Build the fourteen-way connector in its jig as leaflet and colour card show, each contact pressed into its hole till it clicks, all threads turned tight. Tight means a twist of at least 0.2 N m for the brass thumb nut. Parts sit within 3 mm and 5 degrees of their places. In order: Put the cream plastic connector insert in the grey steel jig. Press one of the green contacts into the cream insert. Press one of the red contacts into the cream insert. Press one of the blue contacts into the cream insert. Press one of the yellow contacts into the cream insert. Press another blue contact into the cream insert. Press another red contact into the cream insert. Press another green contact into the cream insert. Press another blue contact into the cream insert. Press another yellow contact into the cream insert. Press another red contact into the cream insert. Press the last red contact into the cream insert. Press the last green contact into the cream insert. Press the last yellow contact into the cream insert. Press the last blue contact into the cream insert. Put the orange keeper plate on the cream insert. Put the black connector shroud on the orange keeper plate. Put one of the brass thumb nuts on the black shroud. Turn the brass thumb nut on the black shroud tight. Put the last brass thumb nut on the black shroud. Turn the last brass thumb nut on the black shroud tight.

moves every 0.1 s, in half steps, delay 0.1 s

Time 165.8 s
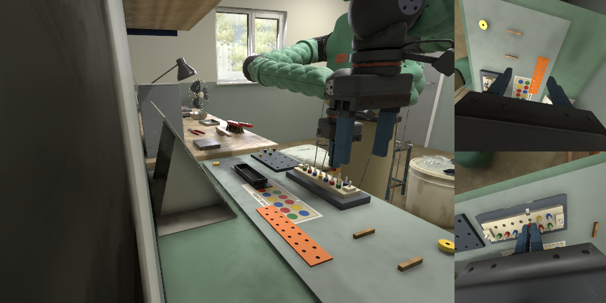C518 R573567404500600500535500406005e533493524 L553537340500600500406500465072e675470377

hold
hold
hold
hold
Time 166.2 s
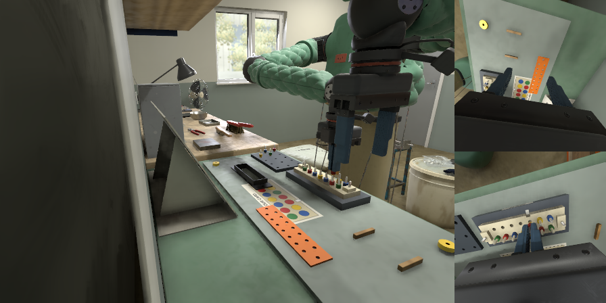C518 R573568405500600500535500406005e533493524 L553536340500600500406500465072e676470377

hold
hold
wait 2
R502496504
hold
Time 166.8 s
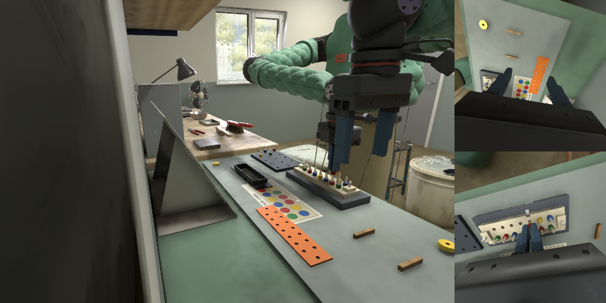C518 R573568405500600500535500406005e533493524 L553537340500600500406500465072e675470377

hold
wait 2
R502498504
R504502505
R502504504
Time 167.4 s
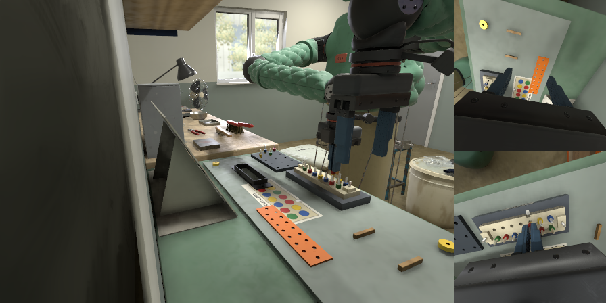C518 R574569405500600500535500406005e533494524 L553537340500600500406500465072e675470377

R500506503
R500506503
R500506503
R500506503
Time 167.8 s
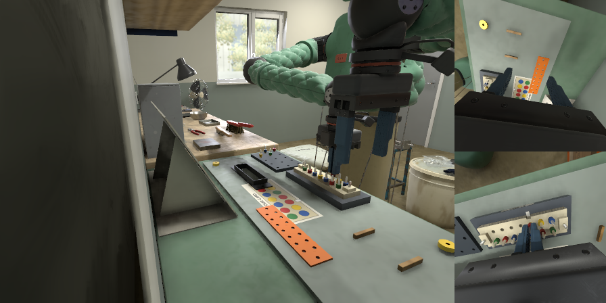C518 R574571405500600500535500406005e533495524 L553537340500600500406500465072e675470377

R502506504
R503504502
R502504501
R500506503
